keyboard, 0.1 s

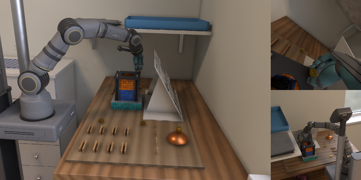R 25 350 1293, -1 100 -1, 41 1 91, 18, tips 11 24 104, 21 54 105, 6 54 105. Base. Camera 1344, 1 34 94, 100 -3 0

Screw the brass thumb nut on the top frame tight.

> e8 x15
